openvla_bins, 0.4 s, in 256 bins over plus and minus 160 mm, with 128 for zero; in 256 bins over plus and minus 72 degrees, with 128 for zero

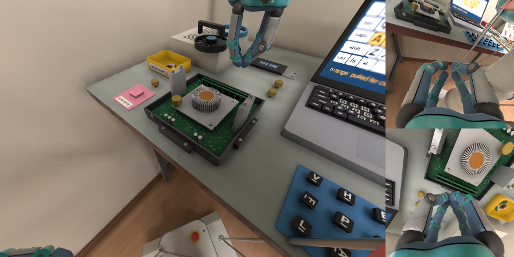R 93 -131 263, -1 64 77, -50 -67 55, 2, tips 0 -8 123, 7 0 123, 0 7 123, -7 0 123. L -126 144 131, 81 -23 53, 41 -42 -81, 13, tips 0 14 123, 13 0 124, 0 -13 124, -13 0 123. Base. Head -21 50. Camera 1065, 0 -64 -77

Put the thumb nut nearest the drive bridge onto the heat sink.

182 120 152 128 84 75 0 128 128 128 128 128 128 128 128 128 128 128 128 128 128 128 128 128 128 27 128 128 128 128 128 128 128 128 128 128 128 128 128 128 128 128 128
